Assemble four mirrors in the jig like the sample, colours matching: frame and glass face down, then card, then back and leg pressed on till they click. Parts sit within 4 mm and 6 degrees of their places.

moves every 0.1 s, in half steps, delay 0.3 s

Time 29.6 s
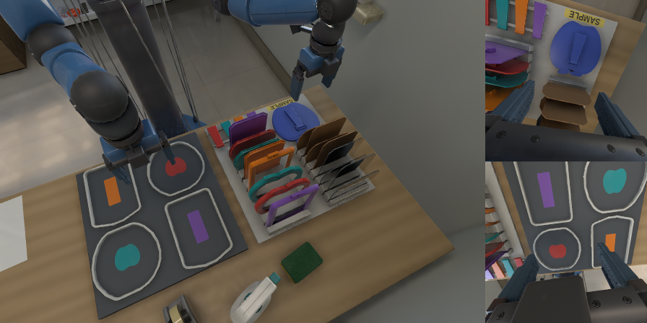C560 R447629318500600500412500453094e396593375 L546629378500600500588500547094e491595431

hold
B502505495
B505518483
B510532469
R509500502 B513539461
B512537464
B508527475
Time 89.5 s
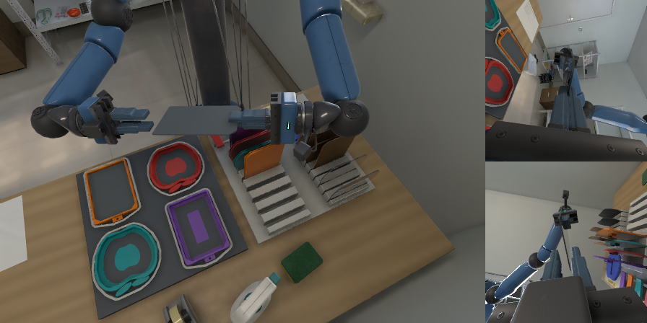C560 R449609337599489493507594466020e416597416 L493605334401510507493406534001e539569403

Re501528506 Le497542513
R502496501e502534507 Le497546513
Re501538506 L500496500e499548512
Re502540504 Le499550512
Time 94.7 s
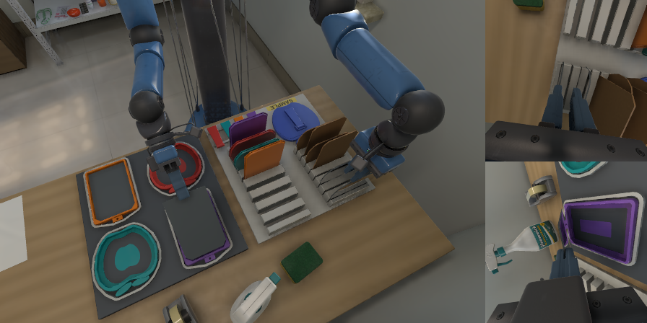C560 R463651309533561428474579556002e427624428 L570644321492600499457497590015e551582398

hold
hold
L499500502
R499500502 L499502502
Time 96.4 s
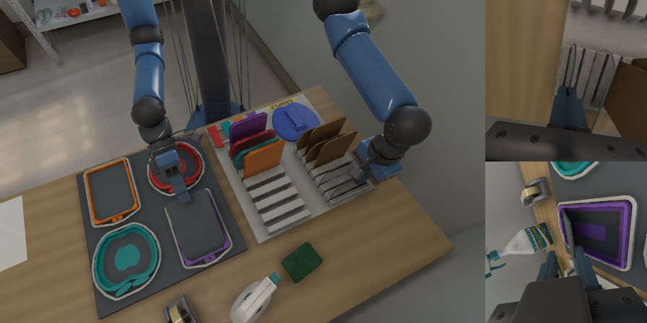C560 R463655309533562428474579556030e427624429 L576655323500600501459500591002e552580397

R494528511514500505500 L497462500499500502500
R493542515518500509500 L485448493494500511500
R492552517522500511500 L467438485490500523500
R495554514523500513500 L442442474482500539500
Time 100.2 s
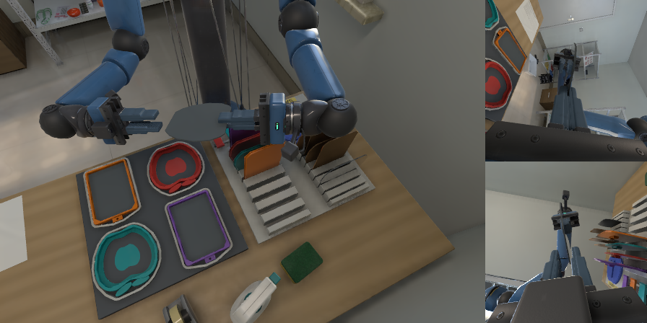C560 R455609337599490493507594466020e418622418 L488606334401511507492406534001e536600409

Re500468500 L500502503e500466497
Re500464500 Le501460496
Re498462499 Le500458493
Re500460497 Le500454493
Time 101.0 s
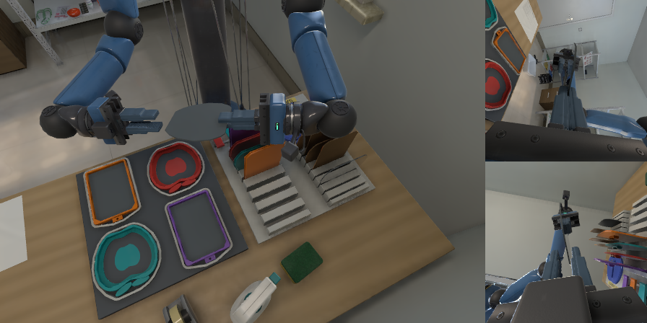C560 R455609337599489493507594465020e418609418 L488606334401510507493406534001e536586408

Re499474494 L500498500e503462487
Re498480496 Le501470488
hold
hold
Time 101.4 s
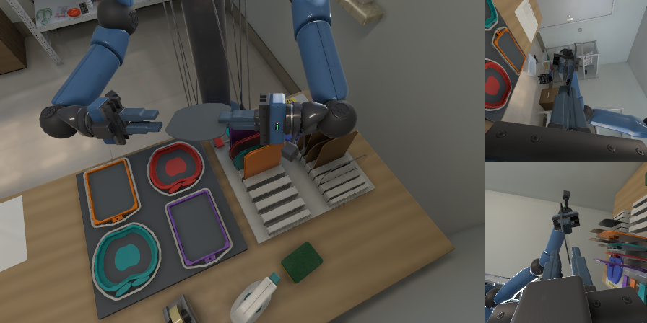C560 R455609337599490493507594465020e417601417 L488606334401510507493406534001e536575406

hold
hold
hold
R514496501
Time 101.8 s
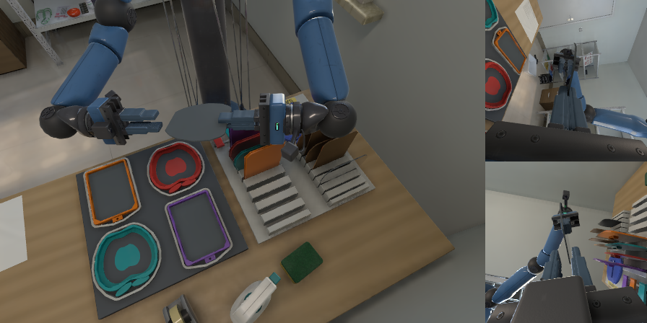C560 R455609337599490493507594465020e417598416 L488606334401510507493406534001e536572404

R531496499
R540496498
R538496499
R527496501
R513496500501500498480
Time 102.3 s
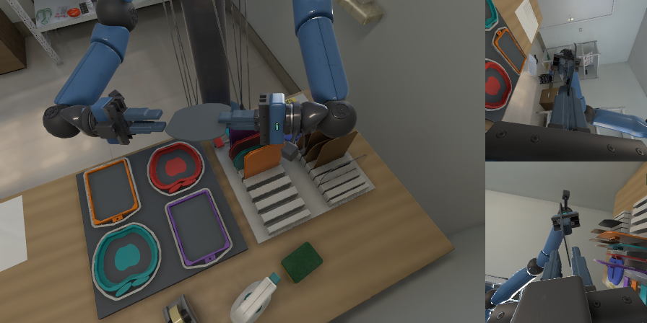C560 R458609336599490493507594466020e418599417 L488606334401510507493406534001e536572405

hold
hold
hold
hold
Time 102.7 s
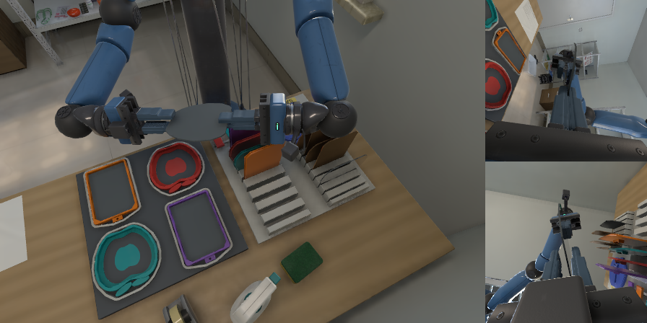C560 R464608336599489493508594466020e420599418 L488606334401510507493406534001e536572405

hold
L500498500500500500514
hold
hold
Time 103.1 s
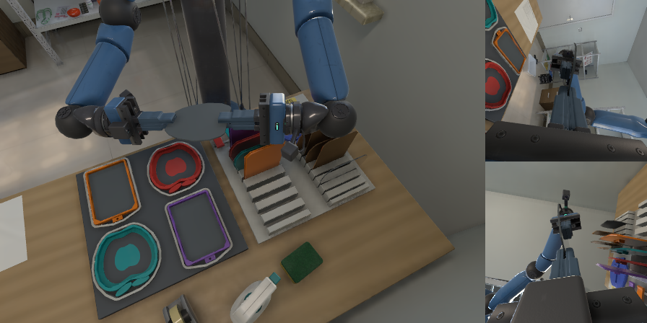C560 R464608336599489493508594466002e420599418 L488606334401510507493406534001e536572404

hold
hold
hold
R499500502 L503500502
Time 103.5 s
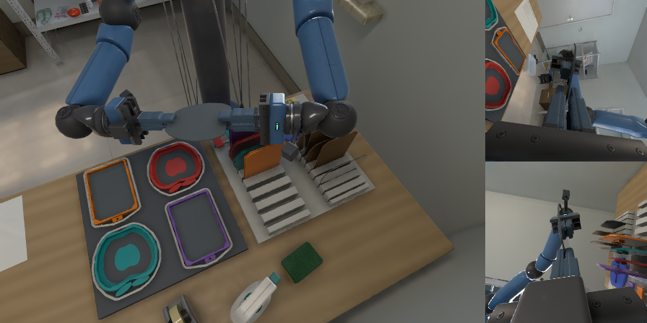C560 R464608336599489493508594466002e420599418 L488606334401510507493406534016e536572404

R490504500500500503500 L517502501498502496500
R484508498505504506500 L537506498494502491500
R489520494516514515500 L561520496486504479500
R499536492525522524500 L584536496478506466500
R503546492531532531500 L599546492472510454500
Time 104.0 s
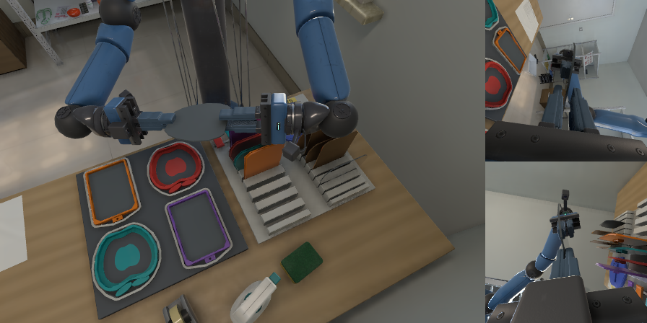C560 R463609336599490493507594466002e420599418 L489606334401511508492407535015e537571404

R502554497537540533500 L608554490468512446500
R491558506538546529500 L614556486468514440500
R476562515537548528500 L614554486469516439500
R466564525536552525500 L615552487473518439500
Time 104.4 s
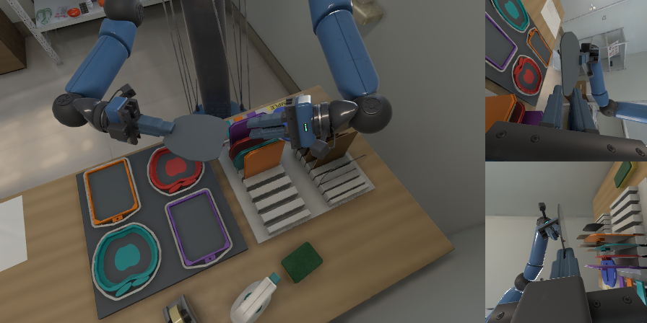C560 R462616334597510477486598484002e421601426 L506613333407536509473417549015e544567402

R459566534536554522500 L618550490476518439500
R454572543533554523500 L619550495477520437500
R452576549530554523500 L617552501480524437500
R456574552526550522500 L613554513486528439500
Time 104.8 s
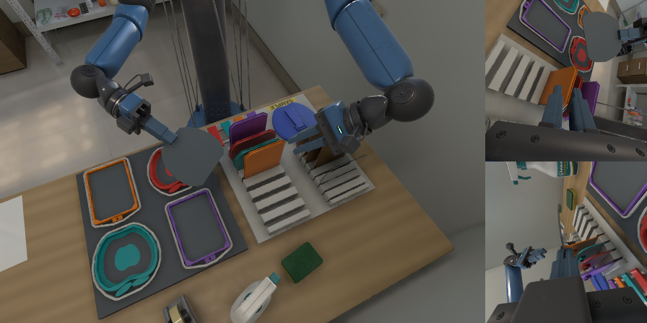C560 R458630337577541451466591522002e425602445 L532625330433574505450449570015e549565401

R461568548521544521500 L603552523491528443500
R472548534512530517500 L581546526494524452500
R485526519506516509500 L554536521497518465500
R494512508502506504500 L526520512500510480500
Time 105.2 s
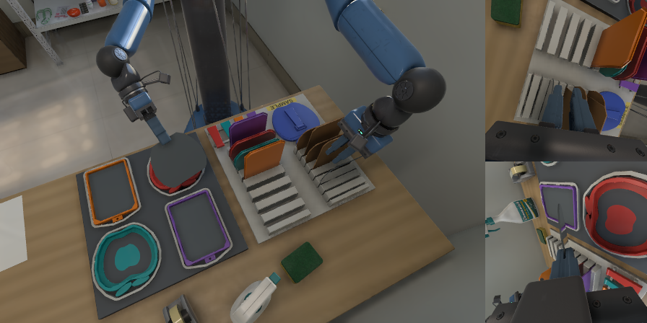C560 R447646347545565438467576556002e425600463 L558636330473596501449485585015e549569405

L508506503
R500500500 L500502500
hold
hold
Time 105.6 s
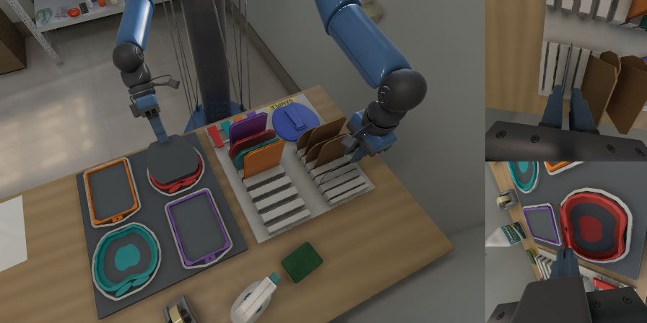C560 R443654352529572437470570565002e423598468 L571644334500600500459499591015e547575410

hold
hold
L499500502
L499500502
hold
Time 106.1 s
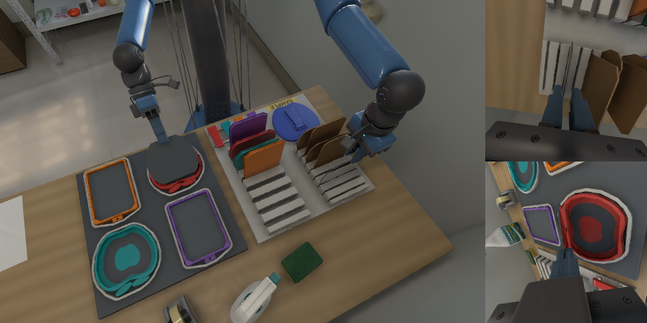C560 R443654352529572437470570565002e423598468 L571644334500600501459500591015e547575410

hold
R500504500500502500500 L499514502
R500510500 L499530502
R500514500 L500538500
R499518502 L501538498
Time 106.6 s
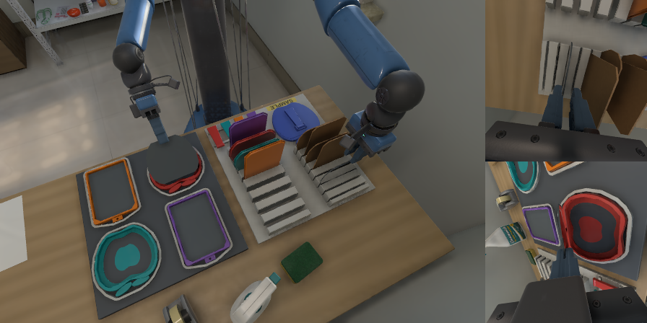C560 R443654352529572437470570565002e423598468 L571645334500600500459500591015e547575410

R500516500 L501528498
R500510500500500500528 L500516500497500500484
hold
L499500502500500500500
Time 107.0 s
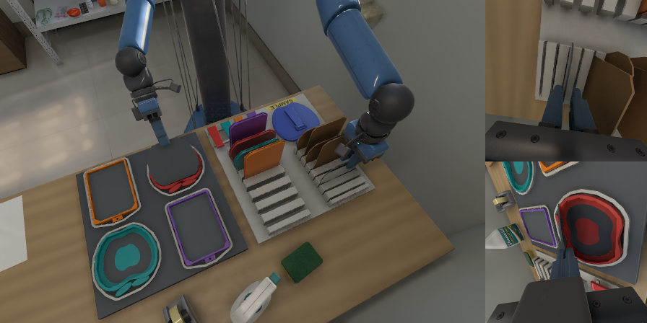C560 R443658352529572437470569566002e423598468 L571653334500600501459499591015e548573408

hold
R500500500
hold
R499502502502500501500 L500496500
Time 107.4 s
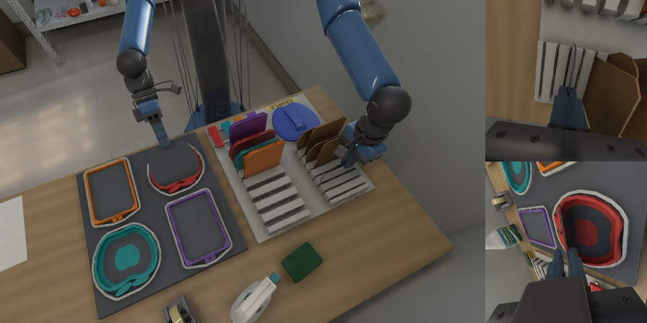C560 R443658352529572437470569566019e423598467 L571654334500600500459500591002e548572408

R497512508505500504500 L500482500
R496526512511500506500 L497462500499500502500
R492542517518500509500 L490448497494500511500
R491550518523500510500 L477440490490500523500
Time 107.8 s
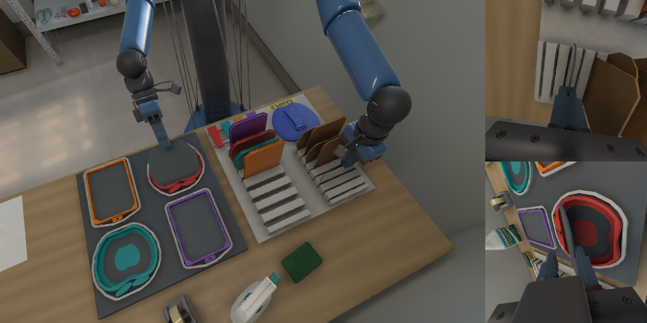C560 R443659353528573438470568566030e423598467 L571654334500600500459500591001e548572408

R493546515521500509500 L463442482484500538500
R496538512517500508500 L448448476477500553500
R496526512511500506500 L442450474475498559500
R494514511506500502500 L438446473476498562500
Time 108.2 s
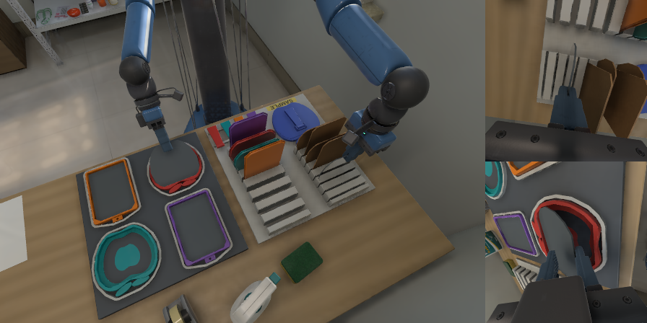C560 R442668356523582448466557575030e423599464 L567642333488599494459500591001e548576411

R493504512 L428436473484492561500
R492496517 L419428474498488559500
R492484517 L407422480514486558500
R496472512498498499500 L398422488526484558500
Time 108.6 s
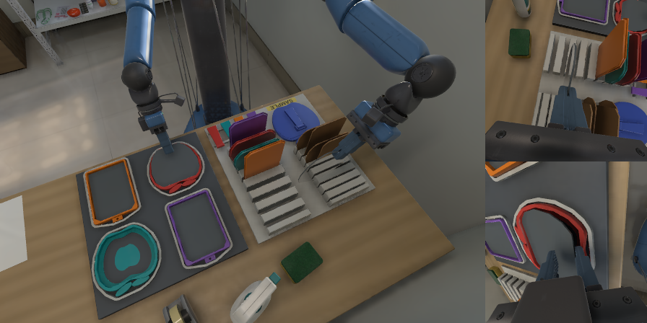C560 R441674358521587455464550579030e423600461 L554631327447582478458497591001e553576413

R506454495496488492500 L394432497537488553500
R519438475492476481490 L392442506544492551500
R531428456486464472500 L391456518546494548500
R534420445479456464500 L391470528550498543500
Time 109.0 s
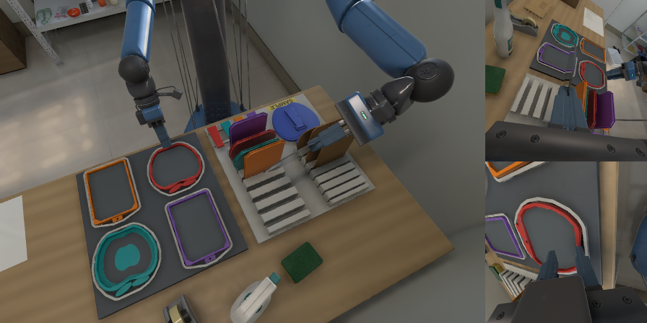C560 R440669361523586454463551578030e423599465 L533614324419556479455466583001e552574411

R528416446472454461500 L388480535555504540500
R519416452468454460500 L388488538555508534500
R513414460465456461500 L402496539545510527500
R507412468461458462500 L425500533535508519500
